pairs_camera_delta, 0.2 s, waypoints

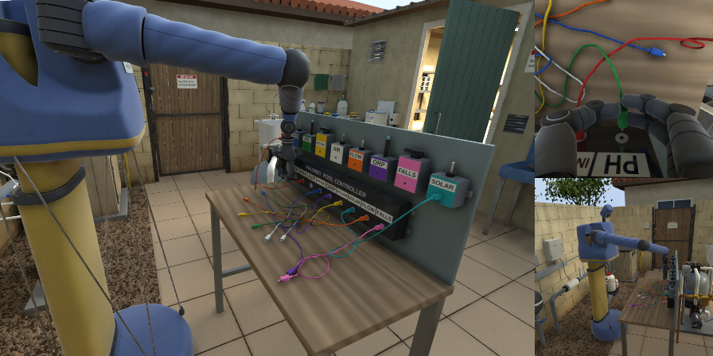R 95 3 1365, -2 94 34, -41 -32 86, 3, tips 0 -16 158, 15 6 160, -15 14 161. Base. Camera 550, 2 -94 -33

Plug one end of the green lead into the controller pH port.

position x=+10 y=-1 z=+4 rotation rx=-0.3 ry=+1.0 rz=+0.4 grip=-3 thumb thumb_x=+0 thumb_y=+15 thumb_z=-9 index index_x=+0 index_y=-13 index_z=-8 middle middle_x=+0 middle_y=-15 middle_z=-8 | base forward=+0 left=+0 turn_left=+0.0
